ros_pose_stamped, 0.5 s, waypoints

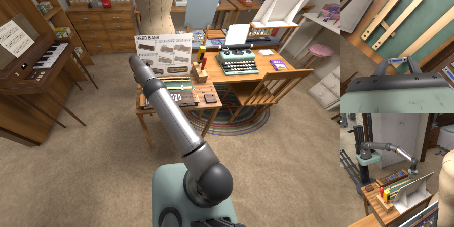R 727 270 796, 10 -9 -99, -67 -75 0, 55. Camera 5 144 1453, 57 -6 -82, -10 -100 0
pose: {position: {x: 0.7271, y: 0.2697, z: 0.7955}, orientation: {x: 0.932, y: -0.356, z: 0.062, w: 0.024}}
gripper: {position: 0.0552}

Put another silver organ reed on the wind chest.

pose: {position: {x: 0.6760, y: 0.1703, z: 0.8288}, orientation: {x: 0.868, y: -0.492, z: 0.056, w: 0.031}}
gripper: {position: 0.0457}
